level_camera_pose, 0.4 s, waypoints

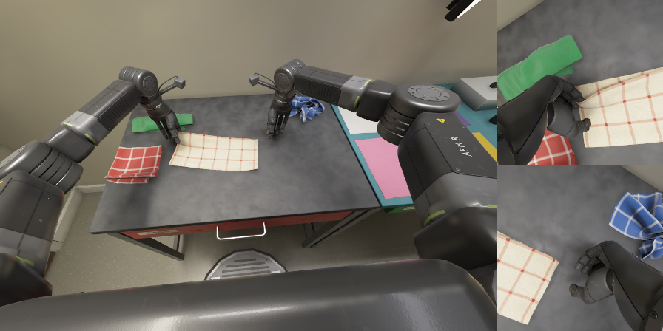R 81 521 481, -17 83 -54, 10 56 82, 28, tips 15 25 124, 21 68 125, 4 68 125, -13 68 122, -28 70 109. L -258 521 457, 25 82 -51, 22 -56 -80, 27, tips 15 -26 124, 21 -68 125, 4 -68 125, -12 -68 122, -28 -71 109. Base. Head -5 56. Camera 1410, 0 84 54, 100 0 0
R520630370483583446510556582028t500500500i500500500m500500500r500500500l500500500 L436630364525582449522444420027t500500500i500500500m500500500r500500500l500500500 B500500500 E500500

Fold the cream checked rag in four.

R522617370500595469484531594028t500499500 L434617363506595470500470405027i500500501 E501500
